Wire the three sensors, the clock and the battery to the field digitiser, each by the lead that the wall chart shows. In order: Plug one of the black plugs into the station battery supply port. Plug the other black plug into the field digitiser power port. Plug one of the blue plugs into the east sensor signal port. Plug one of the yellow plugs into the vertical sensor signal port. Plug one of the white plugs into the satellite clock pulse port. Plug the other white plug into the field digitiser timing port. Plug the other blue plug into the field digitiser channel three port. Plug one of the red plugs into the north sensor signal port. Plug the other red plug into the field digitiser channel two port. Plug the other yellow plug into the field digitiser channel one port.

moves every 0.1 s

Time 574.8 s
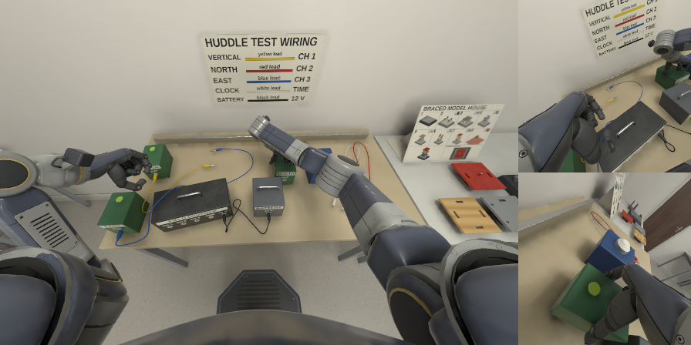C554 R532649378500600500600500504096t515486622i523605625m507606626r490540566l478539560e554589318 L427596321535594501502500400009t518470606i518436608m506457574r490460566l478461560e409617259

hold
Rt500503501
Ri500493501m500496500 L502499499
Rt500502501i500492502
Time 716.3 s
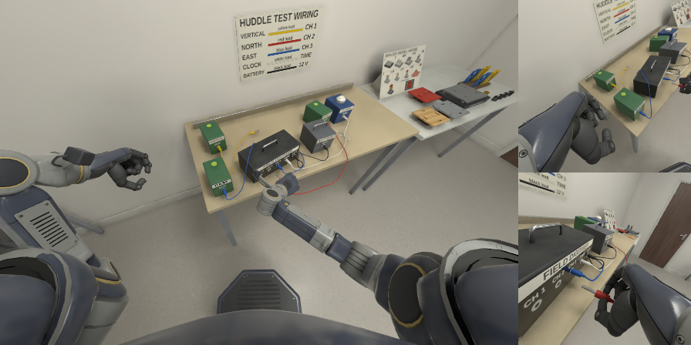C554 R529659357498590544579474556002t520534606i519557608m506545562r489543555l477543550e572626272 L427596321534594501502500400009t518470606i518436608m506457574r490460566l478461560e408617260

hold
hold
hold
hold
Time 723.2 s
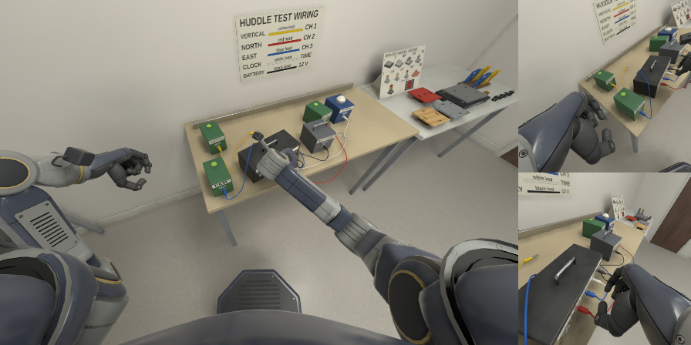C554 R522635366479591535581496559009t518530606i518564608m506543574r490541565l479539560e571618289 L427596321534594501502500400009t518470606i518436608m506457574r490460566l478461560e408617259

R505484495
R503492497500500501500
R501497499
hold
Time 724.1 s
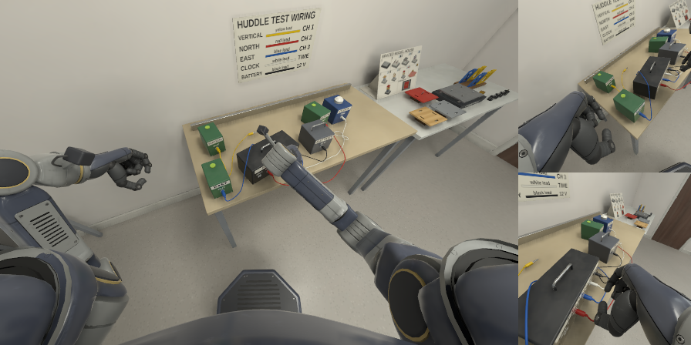C554 R524628365475590535581499559009t518530606i518564608m506543574r490540566l479539560e572618292 L427596322534594501502501400009t518470606i518436608m506457574r490460566l478461560e408617262

B538507472
B545508467
B549508464
B550507464
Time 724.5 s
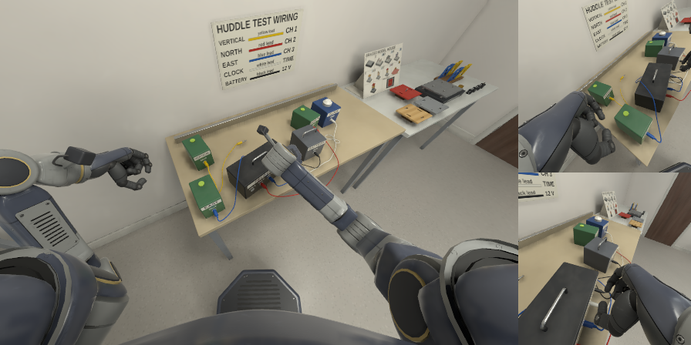C554 R524629364475591534581499559009t518530606i518564608m506543574r490540566l479539560e573617290 L427596321535594501502500400009t518470606i518436608m506457574r490460566l478461560e409617259

B547507465
B541507469
B533506475
B524504482
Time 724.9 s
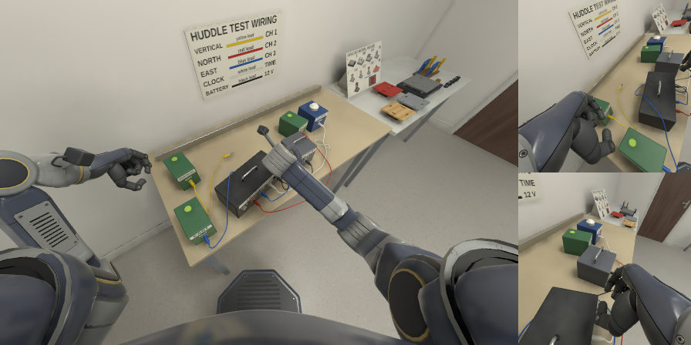C554 R524629363475591534581500559009t518530606i518564608m506543574r490540566l479539560e572617289 L427596320534594500502500400009t518470606i518436608m506457574r490460566l478461560e408617260

B512502491
hold
hold
hold
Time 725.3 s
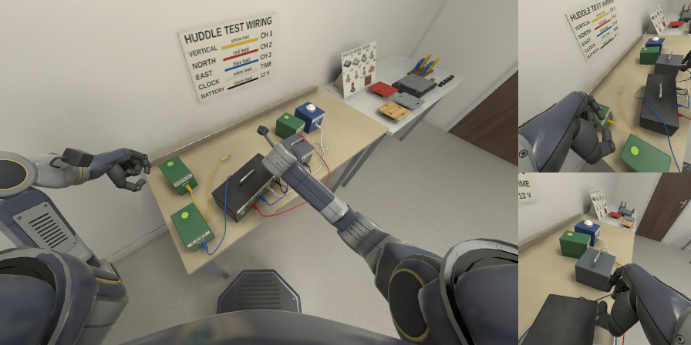C554 R524628363475591534581500559009t518530606i518564608m506543574r490540566l479539560e572618289 L427596320534594501502500400009t518470606i518436608m506457574r490460566l478461560e408617258

hold
hold
hold
hold
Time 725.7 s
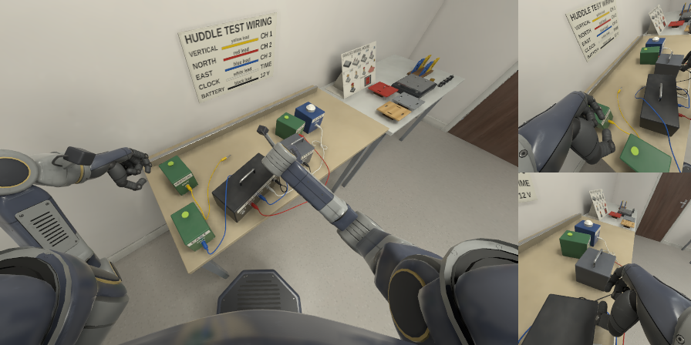C554 R524629364475591534581500559009t518530606i518564608m506543574r490540566l479539560e572617290 L427596321535594500502500400009t518470606i518436608m506457574r490460566l478461560e408617259

hold
hold
R502499498 L501500500i500499499
R506496495500497500500 L503505506500498500500t500502500i500497499e500501497
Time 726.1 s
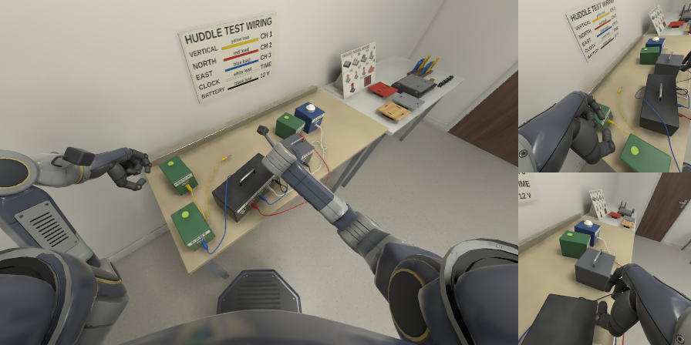C554 R524628364475591535581499559009t518530606i518564608m506543574r490540566l479539560e572618290 L427596321534594501502500400009t518470606i518436608m506457574r490460566l478461560e408617260

R513492491500493500500 L506511512500496500500e501502492
R521488484499490500500 L508518519500494499500e502503489
R528484478499486499500 L511524527501492499500e509507493
R534480474499483499500 L513531534501490499500
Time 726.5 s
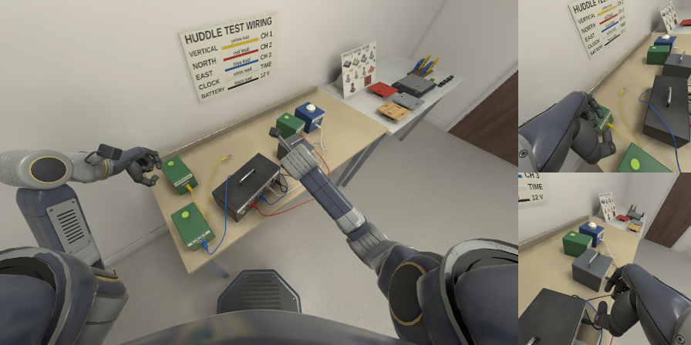C554 R531624359472591530573500569009t518530606i518564608m506543574r490540566l479539560e579620281 L430603328535593503509499400012t518472606i518433607m506457574r490460566l478461560e410618256

R539477472499481499500 L515535539501488499500
R541476470499479498500 L516536541501487499500
R540476470498479498500e520499473 L516537541501487499500
R540476470498479498500e523494479 L515537541501488499500
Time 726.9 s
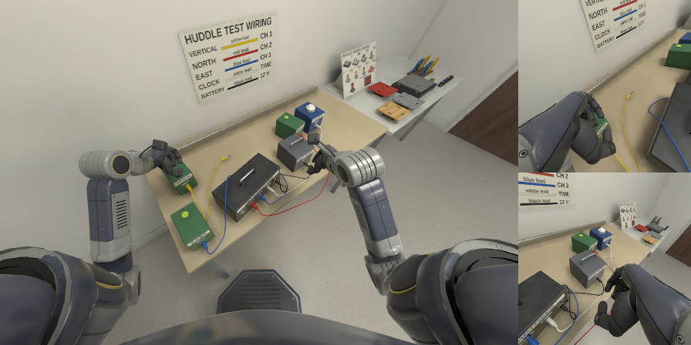C554 R549613344465592518546500589009t518530606i518564608m506543574r490540566l479539560e587622266 L436620349536593510529499404012t518472606i518433607m506457574r490460566l478461560e419623258

R541476469499479498500e524491481 L515537541501488499500
R540476470499479498500 L515537541501487500500
R538477471499480498500 L515537541502487500500
R533479475499482498500e526485489 L515537541502487499500
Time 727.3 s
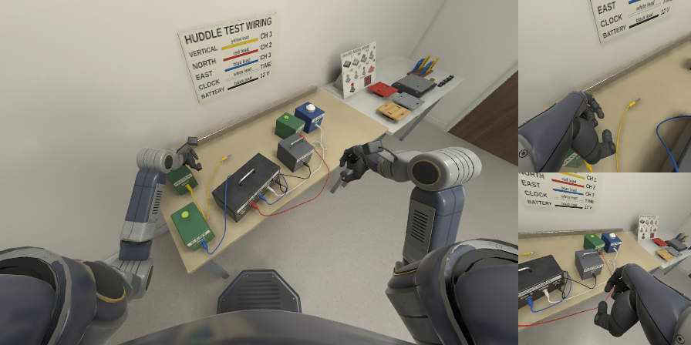C554 R565604333465593508519499598009t518530606i518564608m506543574r490540566l479539560e597618259 L442635365535592516544499410012t518472606i518433607m506457574r490460566l478461560e423624265

R527483479499485499500e528480486 L515537541502487499500
R520488485499490499500e525481485 L514536541502487499500
R513492490499494500500e518485487 L513535539502488499500
R506496495499497500500e510491493 L512530535502489499500
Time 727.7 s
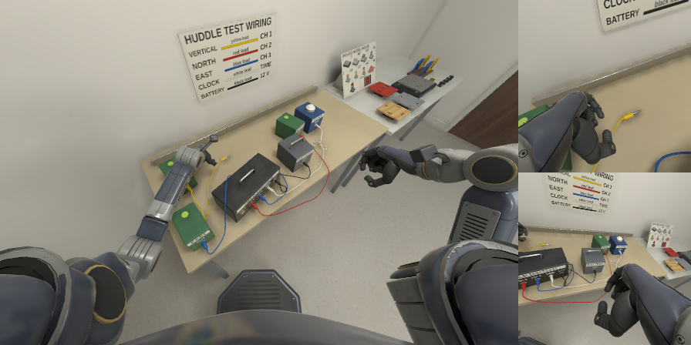C554 R576597324466594500499500600009t518530606i518564608m506543574r490540566l479539560e607611252 L449654386532591525561500421012t518472606i518433607m506457574r490460566l478461560e425621277

Re504497499 L510524529502491499500
R499499499500500500500 L507517520501493499500
L504511512501495500500
L501504506
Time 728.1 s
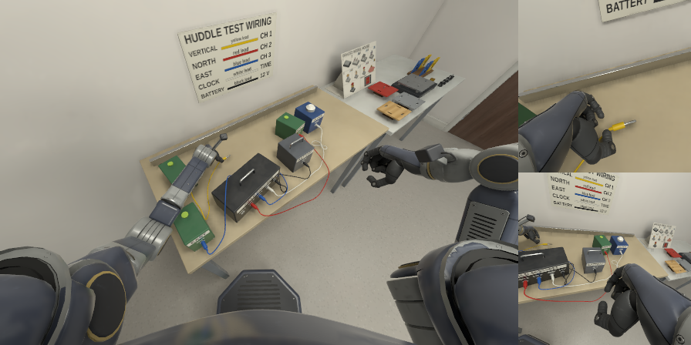C554 R576597323466594499498500600009t518530606i518564608m506543574r490540566l479539560e608610251 L453662396530591529569500428012t518472606i518433607m506457574r490460566l478461560e429617286

L500501501
hold
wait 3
R499500499 L499499499
L498499499
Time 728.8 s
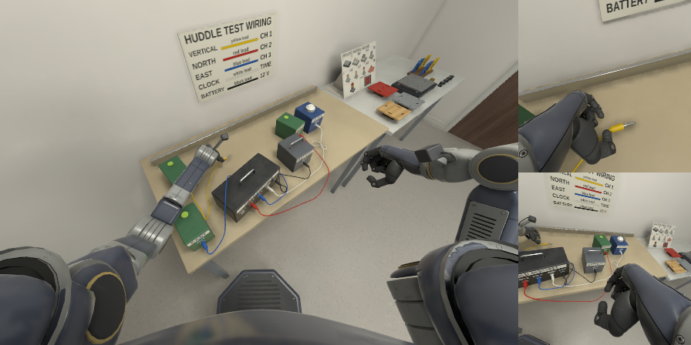C554 R576597324466594499498500600009t518530606i518564608m506543574r490540566l479539560e607610252 L453663397530591530570500428012t518472606i518433607m506457574r490460566l478461560e430617287

hold
hold
R499499499
hold
L501503501500501500500
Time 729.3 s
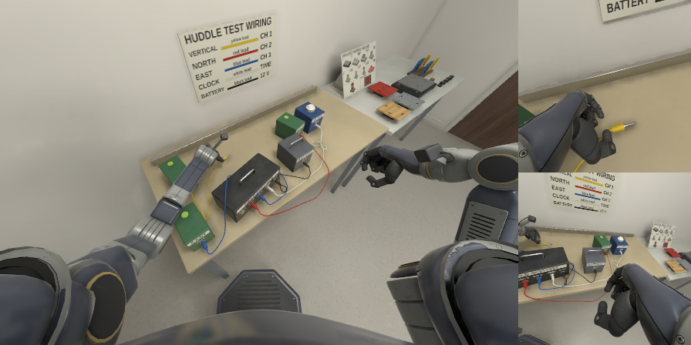C554 R576597324466594499498500600009t518530606i518564608m506543574r490540566l479539560e607610252 L452663397530591530569500428012t518472606i518433607m506457574r490460566l478461560e430617287

L505509505500503499500
L507514508500504499500
L507517509500505500500
L506517506500504500500
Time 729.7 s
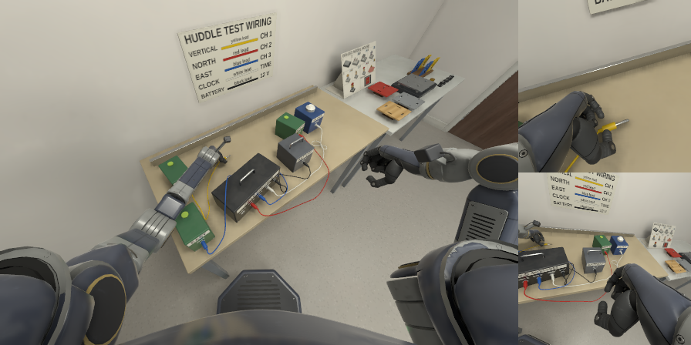C554 R576597324466594499498500600009t518530606i518564608m506543574r490540566l479539560e607610252 L456670400532591527565500424012t518472606i518433607m506457574r490460566l478461560e431615290

L503513502
L500510499
L499507499
L499505499
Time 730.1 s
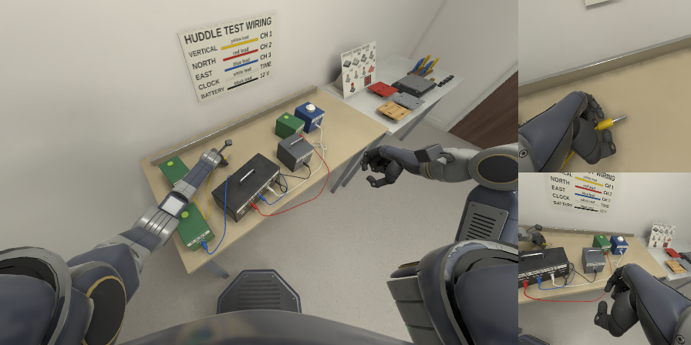C554 R576597324466594499498500600009t518530606i518564608m506543574r490540566l479539560e607610252 L456674401533591527564500423012t518472606i518433607m506457574r490460566l478461560e433614292

hold
R499500499 Lt499501500
hold
Lt499501501i500501501
Lt499496501i500504501
Lt500496501
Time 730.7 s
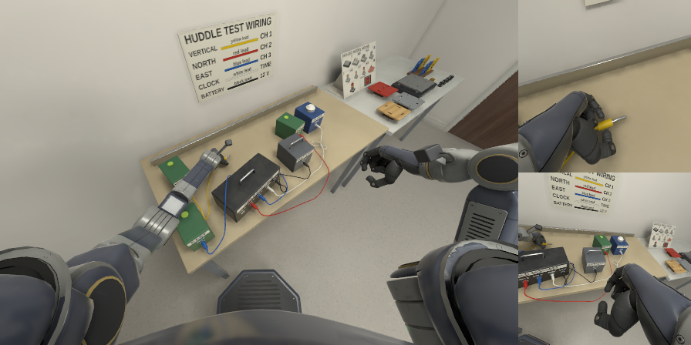C554 R576597324466594499498500600009t518530606i518564608m506543574r490540566l479539560e607610252 L456674401533590527564500423012t518472606i518434608m506457574r490460566l478461560e433614292

L499501498t500496500i500505500
Lt500497500i501505500
Li501505500
Lt500498500i501505500
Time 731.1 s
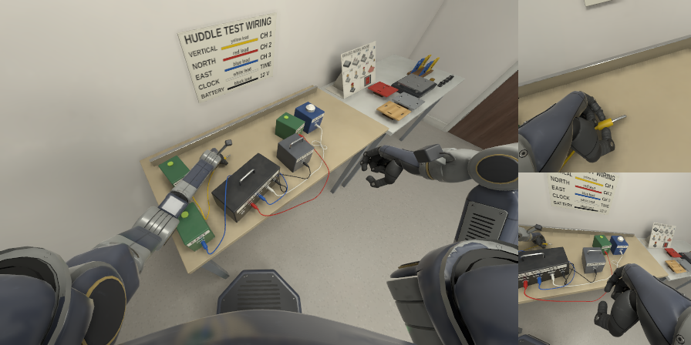C554 R576597324466594499498500600009t518530606i518564608m506543574r490540566l479539560e607610252 L456674401533590527564500423004t518468606i518440608m506457574r490460566l478461560e433614292

Lt499498500i500505500
Lt500500499i500502499
Lt500496497i501504497m500500498r500500498l501500498
Lt501492496i502507495m500500497r500500497
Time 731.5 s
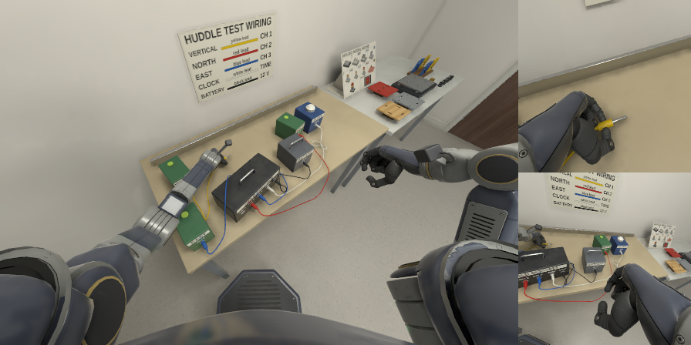C554 R576597324466594499498500600009t518530606i518564608m506543574r490540566l479539560e607610252 L456674401533591527564500423003t518468606i519442607m506457574r490460566l479461559e433614292

Lt500493497i501506497m500500497l501500497
Lt500496498i500505498m500500497r500500497
L500498499t500497499i500504499m500500497r500500497l501500498
L499495499t500496498i500505497m500500497l500500498
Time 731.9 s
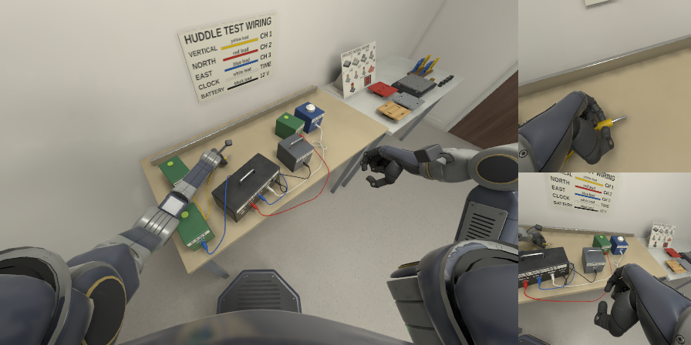C554 R576597324466594499498500600009t518530606i518564608m506543574r490540566l479539560e607610252 L456674401533591527564500423001t518466605i518442607m506457570r490460562l479461556e433614292

L499492499t500497498i501504497m500500497r500500497l500500498
L500491499t500499499i501503498m500500497l500500498
L500489499m500500497r500499497l500499498
L499485499m500500497l500499498
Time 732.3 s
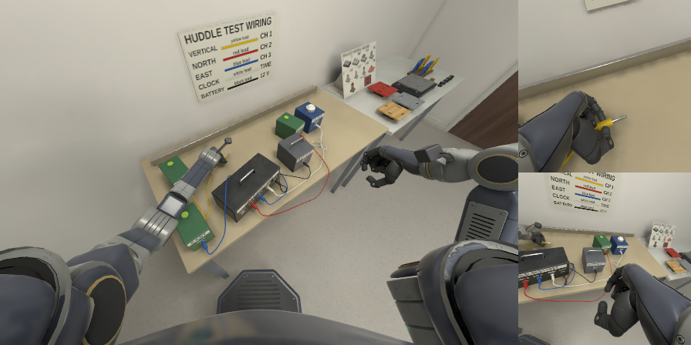C554 R576597324466594499498500600009t518530606i518564608m506543574r490540566l479539560e607610252 L456671401533591527564500423002t518466606i519442607m507456566r490460559l479461554e432615291

L499483500m500499498
L500485499
L500489499r499499499l500499499
hold
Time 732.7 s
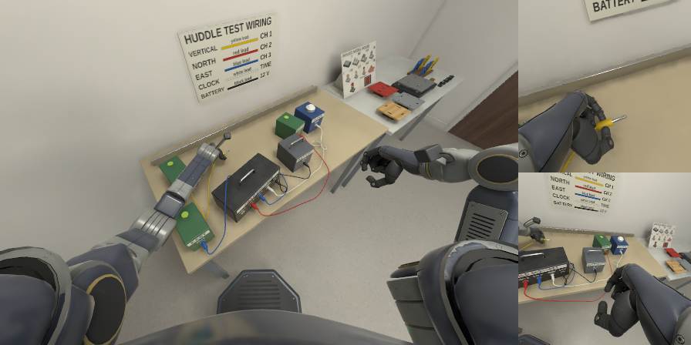C554 R576597324466594499498500600009t518530606i518564608m506543574r490540566l479539560e607610252 L456664401533591527564500423002t518466606i519442607m507456564r490459558l478459552e431615291

hold
hold
L497494493t500497498i500505498r500499500
L494487486t501495497i501507497e491505488
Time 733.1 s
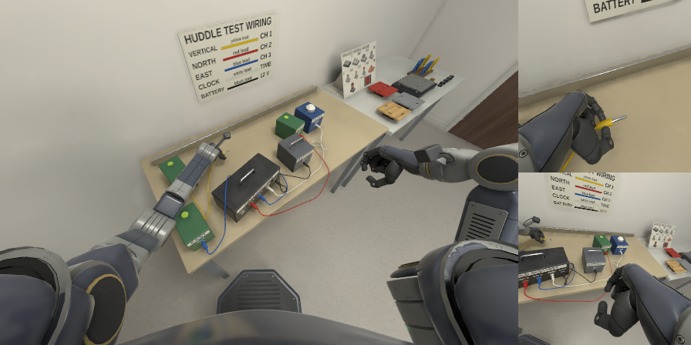C554 R576597324466594499498500600009t518530606i518564608m506543574r490540566l479539560e607610252 L456664400533591527564500423002t518466606i519442607m506456564r490458557l478459552e431615290

L490479477m500500499r500499499e488508481
L487473470t501491496i502510495
L485468464t500489495i502512494
L485466461t501487494i503513493
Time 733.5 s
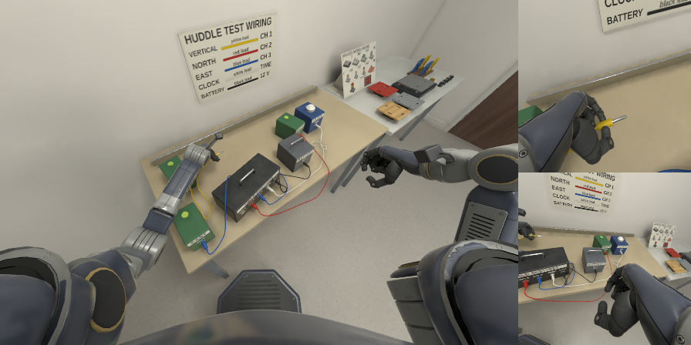C554 R576597324466594499498500600009t518530606i518564608m506543574r490540566l479539560e607610252 L451652387533590527564500423001t518466606i518443607m507456563r490457556l478459551e427620278

L486468464t501486492i503514492m500499500
L488473470t502484491i503515491
L491481479t502483490i503516490
L494488486
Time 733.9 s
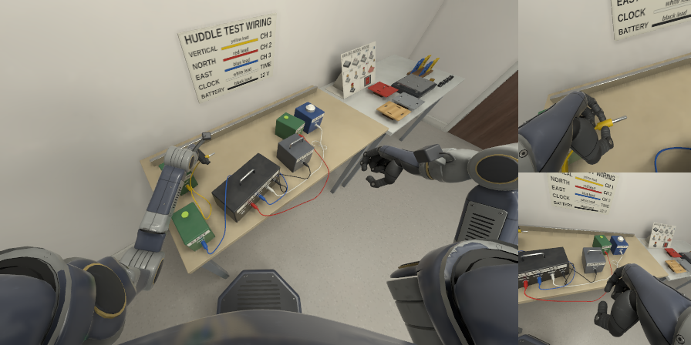C554 R576597324466594499498500600009t518530606i518564608m506543574r490540566l479539560e607610252 L445640375533590528564500423002t518466606i519443607m507455563r490457556l478459551e427624269

L496494493t502485492i503515491l500499499e496500498
Lt501489495i501511494m500500499r500499499
L499499499t501493496i501507496
hold
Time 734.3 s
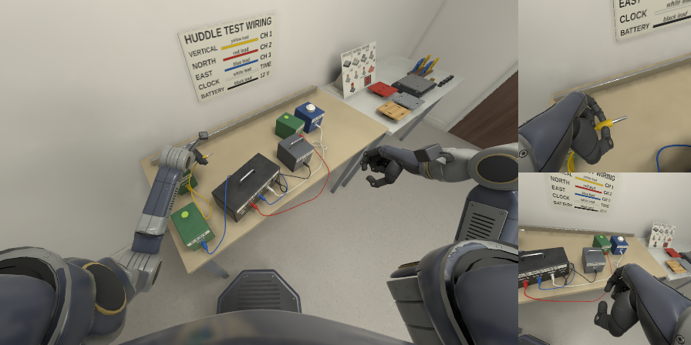C554 R576597324466594499498500600009t518530606i518564608m506543574r490540566l479539560e608610252 L445639373533591527564500423002t518466606i518443608m507455562r490457556l478458550e426624268

hold
L500499499i501508496
B500498502
B498493508
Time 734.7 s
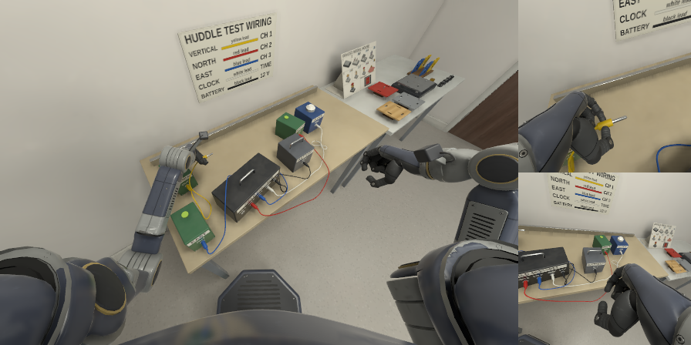C554 R576597324466594499498500600009t518530606i518564608m506543574r490540566l479539560e608610252 L445639373533591527564500423002t518466606i518443608m507455562r490457556l478458550e426624268

B496485516
B494477525
B492470534
B490463541
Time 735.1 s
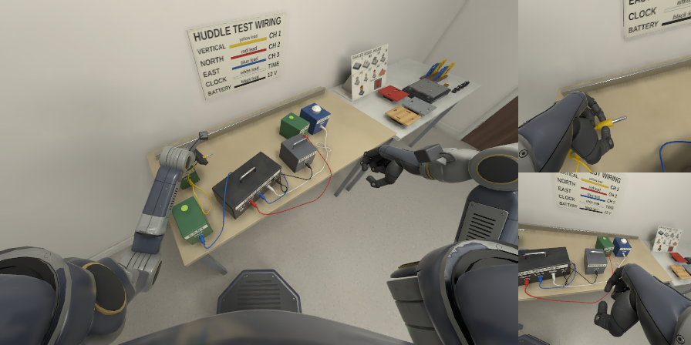C554 R576597323466594499498500600009t518530606i518564608m506543574r490540566l479539560e608610252 L445639373533590527564500423002t518466606i518443608m507455562r490457556l478458550e427624268

B489456548
B489451554
B488446559
B487442564
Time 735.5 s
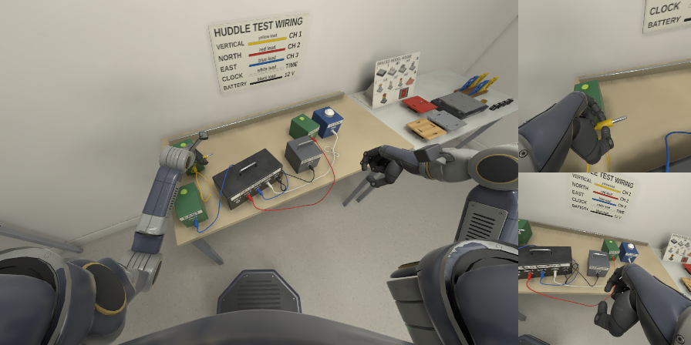C554 R576597324466594499498500600009t518530606i518564608m506543574r490540566l479539560e608610252 L445639373533590527564500423002t518466606i518443608m507455562r490457556l478458550e427624269

B486439568
B486437570
B486435572
B486434572
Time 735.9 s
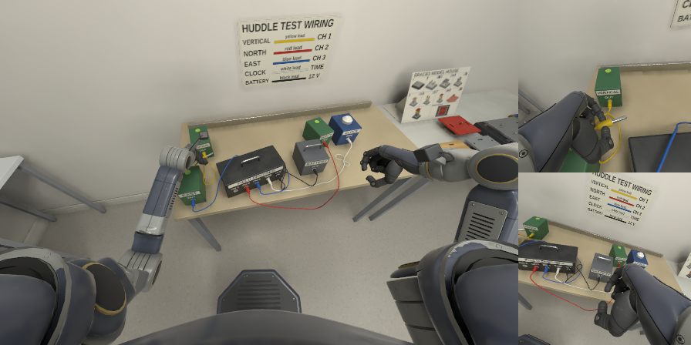C554 R576597324466594499498500600009t518530606i518564608m506543574r490540566l479539560e608610253 L445638373533590527564500423002t518466606i518443608m507455562r490457556l478458550e426624269

B486435571
B486437570
B487439567
B487443563
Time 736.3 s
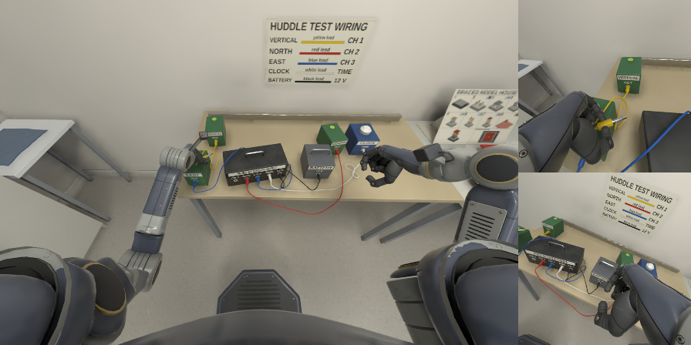C554 R576597324466594499498500600009t518530606i518564608m506543574r490540566l479539560e607610253 L445638373533591527564500423002t518466606i518443608m507455562r490457556l478458550e426624269

B488447559
B489452554
B490458547
B491465539
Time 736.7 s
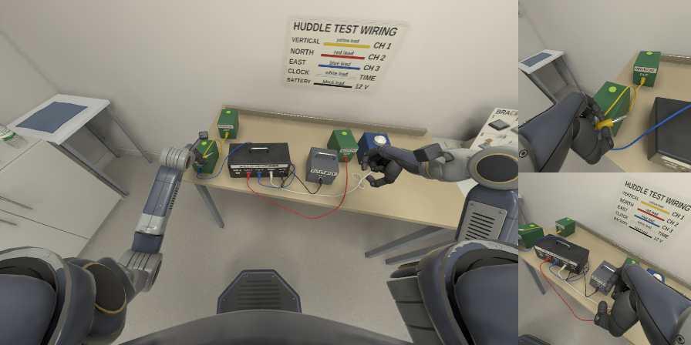C554 R576597324466594499498500600009t518530606i518564608m506543574r490540566l479539560e607610252 L444638373533591527564500423002t518466606i518443608m507455562r490457556l478458550e425624269

B492471532
B494478524
B496486516
Lt501493497m500500501
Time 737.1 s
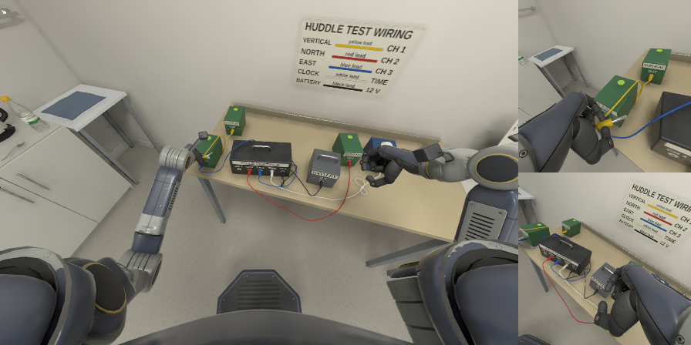C554 R575597324466594499498500600009t518530606i518564608m506543574r490540566l479539560e607610252 L444638373533591527564500423002t518466606i518443608m507455562r490457556l478458550e425624269

hold
L497500499500500500500
hold
hold
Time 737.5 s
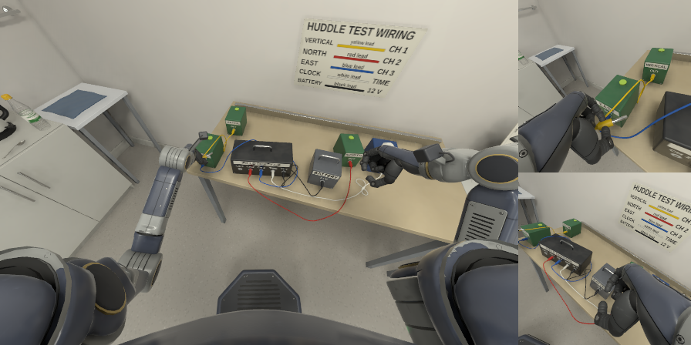C554 R576597324466594499498500600009t518530606i518564608m506543574r490540566l479539560e608610252 L445639373533591527564500423002t518466606i518443608m507455563r490457556l478458550e427624268

hold
hold
hold
L499500499
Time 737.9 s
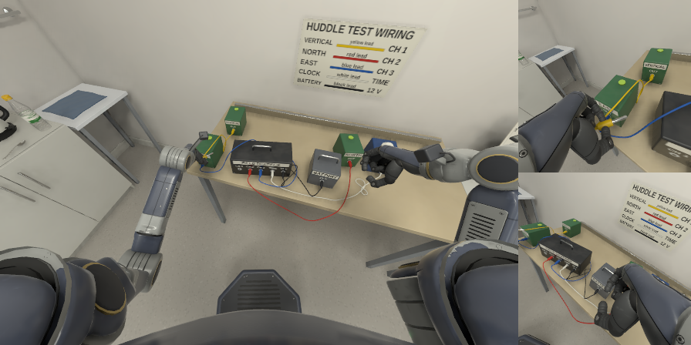C554 R576597324466594499498500600009t518530606i518564608m506543574r490540566l479539560e607610252 L445639373533591527564500423002t518466606i518443608m507455563r490457556l478458550e426624268

hold
hold
hold
L503506495499497499500
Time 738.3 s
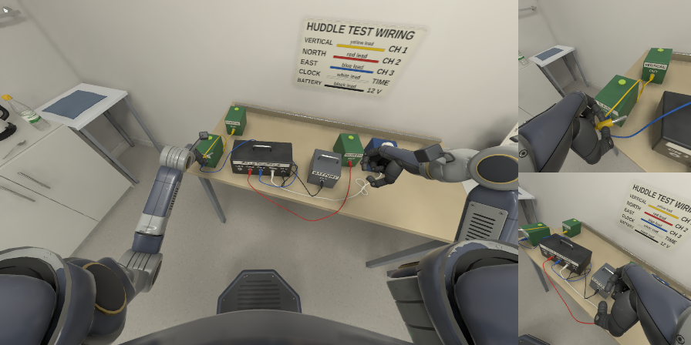C554 R576597324466594499498500600009t518530606i518564608m506543574r490540566l479539560e607610252 L445639373533591527564500423002t518466606i518443608m507455563r490457556l478458550e426624268

L508515491498493498500
L515524487498488498500
L521530484497484497500
L530531482496479495500t501492496i502509495
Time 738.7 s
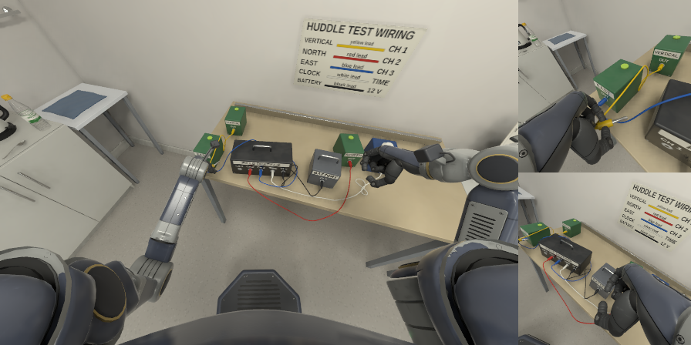C554 R576597324466594499498500600009t518530606i518564608m506543574r490540566l479539560e607610252 L453650367531590530579493439002t517466606i518443608m507455563r490457556l478458550e433627264

L537530482495475493500
L541522486496474492500t502493497i502508496
L541514491497474492500t501492496i501509495
L537508494498477493500t502490495i502511494e510491531
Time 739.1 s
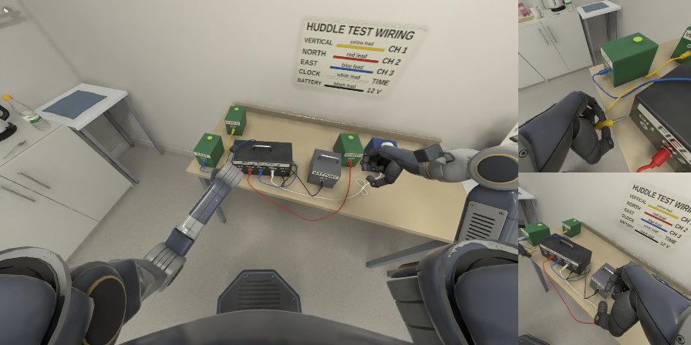C554 R576597324466594499498500600009t518530606i518564608m506543574r490540566l479539560e607610252 L471660362528589536595481474002t518466606i518443608m507455563r490457556l478458550e439627271

L531504495498481494500t501488494i502512493
L522501496499486495500t502486493i503514492
L514500497500491496500t501490495i498510494m500500499
L506500498t502493496i499508495
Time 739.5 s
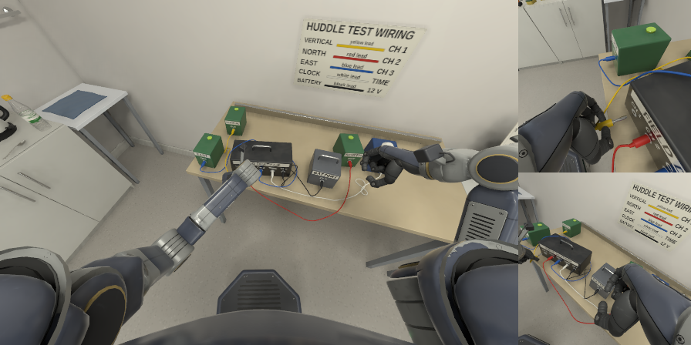C554 R576597324466594499498500600009t518530606i518564608m506543574r490540566l479539560e607610252 L480660361526587541596475492002t518466606i518443608m507455562r490457555l478458550e443624279

L501500499499499499500t502492496
Lt501493496i501507496
hold
hold
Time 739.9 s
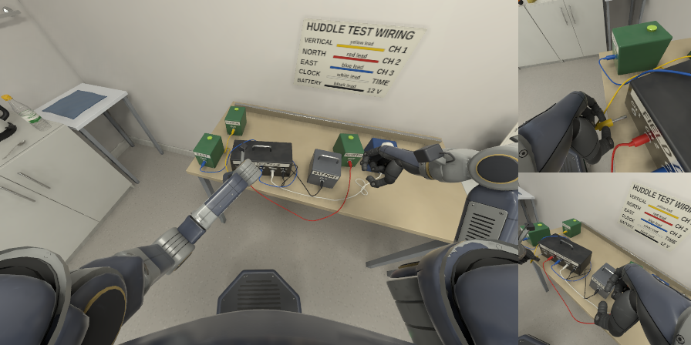C554 R576597324466594499498500600009t518530606i518564608m506543574r490540566l479539560e607610252 L480661361527588540596474493002t518466606i518443608m507455562r490457555l478458550e444624280

L497505503498500502500
L496509506496501505500
L498508507497501504500
L499504508498500502500
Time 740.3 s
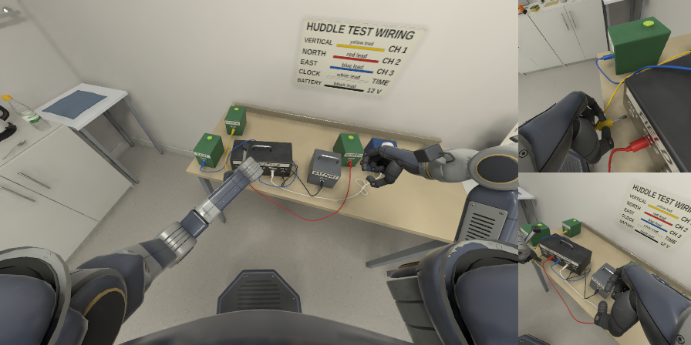C554 R576597324466594499498500600009t518530606i518564608m506543574r490540566l479539560e607610252 L479664364523590536597478493002t518466606i518443608m507455562r490457555l478458550e445622284

hold
hold
L499500499
L499500499
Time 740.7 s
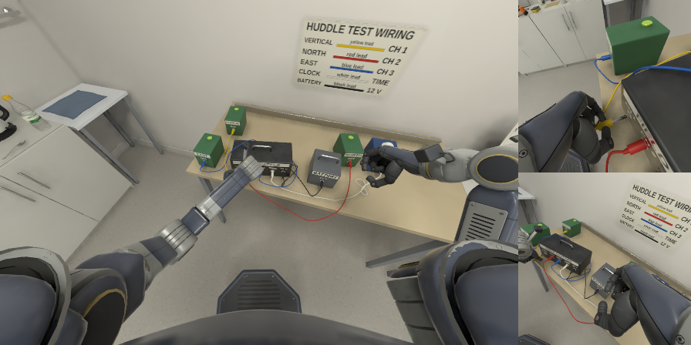C554 R576597324466594499498500600009t518530606i518564608m506543574r490540566l479539560e607610252 L479664365522591535598479494002t518466606i518443608m507455562r490457555l478458550e445621285

hold
hold
L499500500500499500500
L499500501500498500500
L500499501
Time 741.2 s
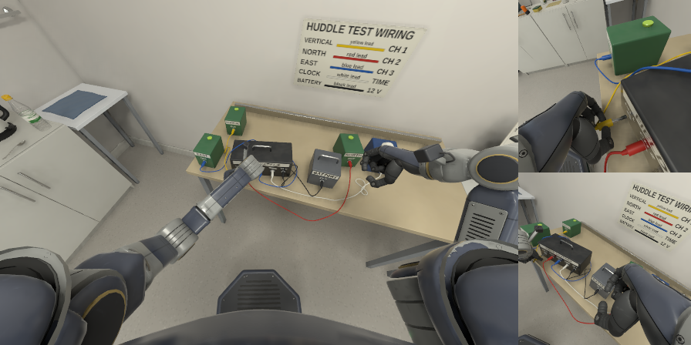C554 R576597324466594499498500600009t518530606i518564608m506543574r490540566l479539560e607610252 L479664365521591536598479495002t518466606i518443608m507455562r490457555l478458550e446621286

L500499502
L499499503
L499499503
L499499503
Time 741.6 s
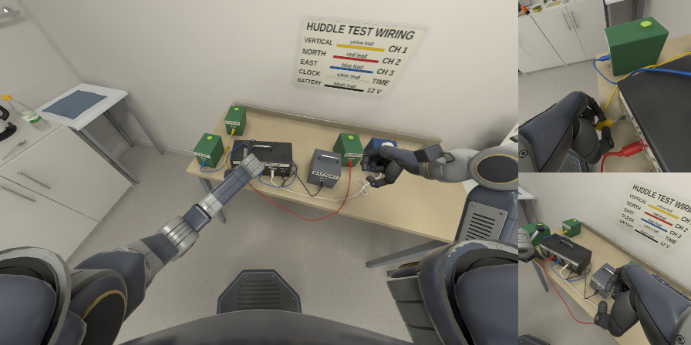C554 R576597324466594499498500600009t518530606i518564608m506543574r490540566l479539560e607610252 L479664367521591536598479495002t518466606i518443608m507455562r490457555l478458550e446620287

L500499504
hold
hold
hold
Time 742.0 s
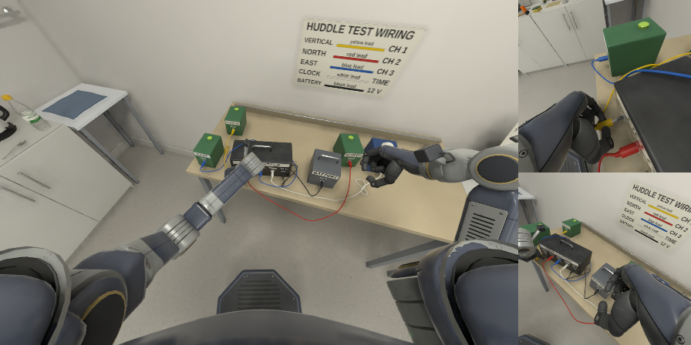C554 R576597324466594499498500600009t518530606i518564608m506543574r490540566l479539560e607610252 L479664368521591536598479495002t518466606i518443608m507455562r490457555l478458550e447619288

L499499504
L500499508
L501498508
L500498508t501491496i502510495m500500501
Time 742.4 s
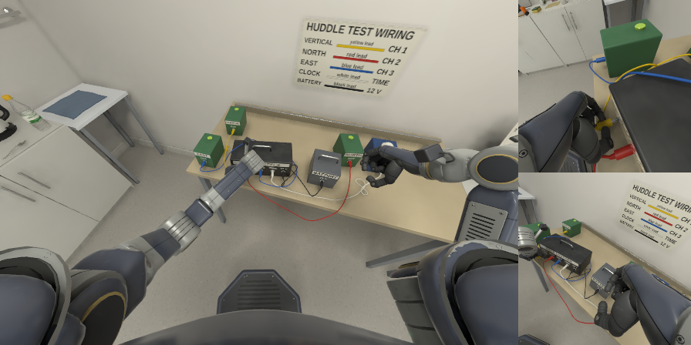C554 R576597324466594499498500600009t518530606i518564608m506543574r490540566l479539560e607610252 L480664371521591536598479496002t518466606i518443608m507455562r490457555l478458550e448618290

L500499508t502489495i503512493
L501499508t502488494i503513492
L501498509t503486492i503514491
L501498511t503484491i503516490
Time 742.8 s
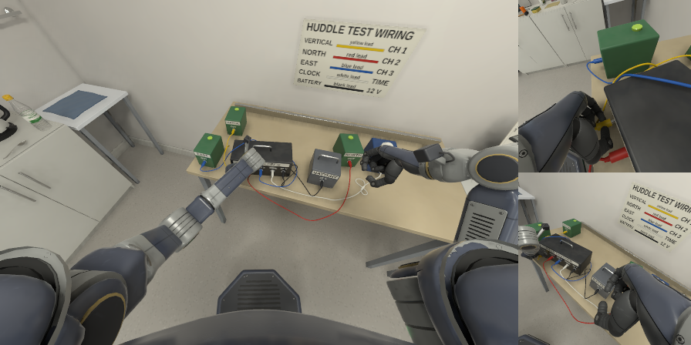C554 R576597324466594499498500600009t518530606i518564608m506543574r490540566l479539560e607610253 L480664373521591535598479496001t517465605i518443607m507455563r490457555l478458550e449617293

L501498511i504517489
L501497510
L501497507
hold
